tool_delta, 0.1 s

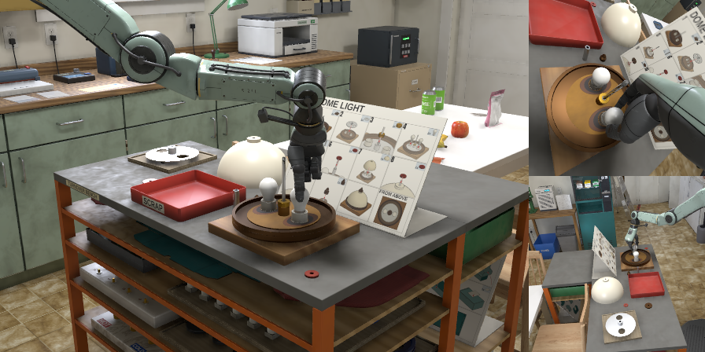R 78 492 1359, -1 97 -26, 8 26 96, 22, tips 19 28 149, 20 84 150, 8 54 76, -13 51 67. Base. Camera 606, 0 31 95, 100 1 0

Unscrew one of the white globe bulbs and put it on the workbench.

R501500500500496481486t500503500i500497500m500500500r500500500 B500500500
